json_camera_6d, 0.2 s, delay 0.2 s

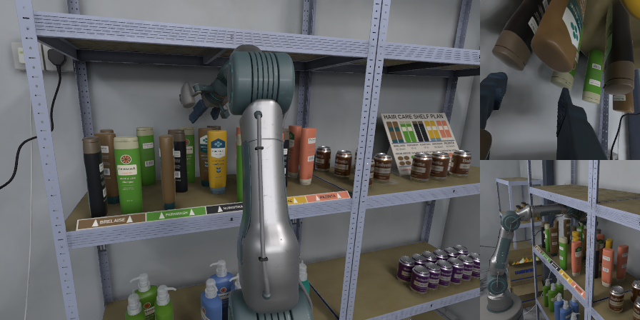R -171 -155 977, -60 43 67, -68 16 -71, 82. Base. Camera 1333, 1 -98 -22
{"arm": {"position": [-0.171, -0.155, 0.977], "rotation": [0.415, 0.888, -0.197, -0.683, 0.161, -0.712], "gripper": 0.082}, "base": [0.000, 0.000, 0.000]}

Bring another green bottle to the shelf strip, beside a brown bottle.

{"arm": {"position": [-0.171, -0.155, 0.976], "rotation": [0.415, 0.888, -0.198, -0.683, 0.161, -0.712], "gripper": 0.082}, "base": [0.001, 0.108, -0.003]}
